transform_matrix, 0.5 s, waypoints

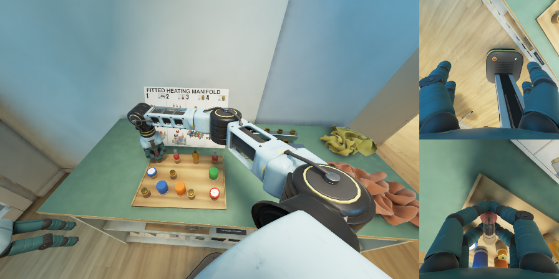R 593 -149 53, 0 0 -100, -20 -98 0, 0, tips 19 -5 130, 19 5 130, -19 5 130, -19 -5 130. L 369 184 207, 0 0 -100, 0 -100 0, 112, tips 19 66 131, 19 -66 131, -19 -66 131, -19 66 131. Base. Head -41 44. Camera 116 -54 556, 54 -48 -69, -66 -75 0
right matrix: 0.979 -0.205 -0.003 0.593 -0.205 -0.979 -0.002 -0.149 -0.002 0.003 -1.000 0.053; gripper: 0.000; thumb: 0.019 -0.005 0.130; index: 0.019 0.005 0.130; middle: -0.019 0.005 0.130; ring: -0.019 -0.005 0.130
left matrix: 1.000 0.000 -0.002 0.369 0.000 -1.000 -0.001 0.184 -0.002 0.001 -1.000 0.207; gripper: 0.112; thumb: 0.019 0.066 0.131; index: 0.019 -0.066 0.131; middle: -0.019 -0.066 0.131; ring: -0.019 0.066 0.131
base: 0.000 0.000 0.000
head: -0.720 0.762

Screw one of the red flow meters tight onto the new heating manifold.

right matrix: 0.990 -0.139 -0.001 0.577 -0.139 -0.990 -0.003 -0.211 -0.001 0.004 -1.000 0.111; thumb: 0.018 0.015 0.119; index: 0.019 -0.024 0.110; middle: -0.019 -0.025 0.110; ring: -0.019 0.024 0.110
left matrix: 1.000 0.000 -0.001 0.369 0.000 -1.000 0.000 0.184 -0.001 0.000 -1.000 0.207
